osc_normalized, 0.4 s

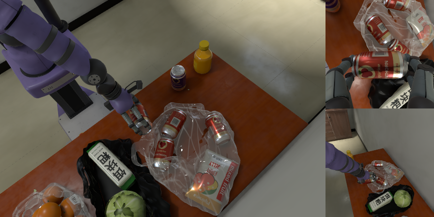R 529 156 875, 33 20 -92, 92 -30 26, 108, tips 18 -62 148, 18 62 147, -18 62 147, -18 -62 147. Camera 922 28 1629, -42 25 -87, 64 76 -9

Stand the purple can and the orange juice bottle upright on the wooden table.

[0.154, 0.014, 0.038, -0.439, 0.032, 0.100, -0.49, 0.000, 0.000, 0.000, 0.000, 0.000, 0.000, 0.000, 0.000, 0.000, 0.000, 0.000, 0.000]
